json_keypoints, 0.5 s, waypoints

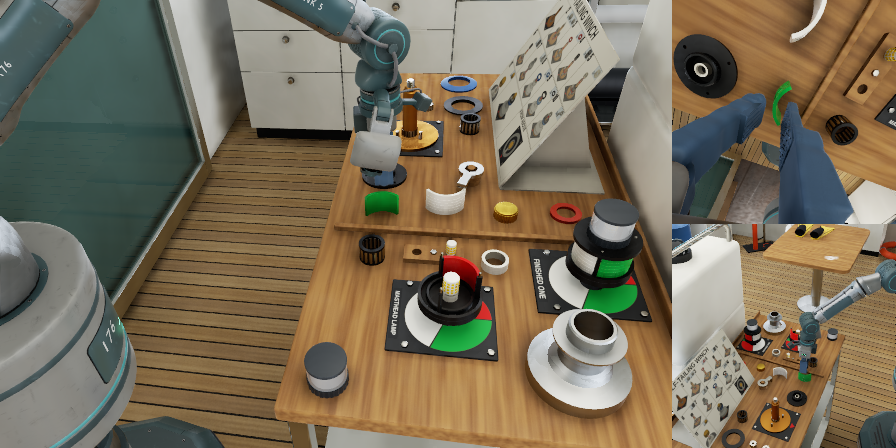R 666 133 86, 2 -1 -100, -20 -98 0, 22. Camera 473 -624 634, 10 76 -64, 98 -19 -7
{"arm": {"points": [662.9, 133.8, 206.1, 670.1, 153.6, 86.2, 661.7, 112.4, 86.2]}}

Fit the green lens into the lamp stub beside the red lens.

{"arm": {"points": [663.3, 138.2, 151.0, 667.3, 157.9, 30.9, 658.7, 116.8, 31.2]}}
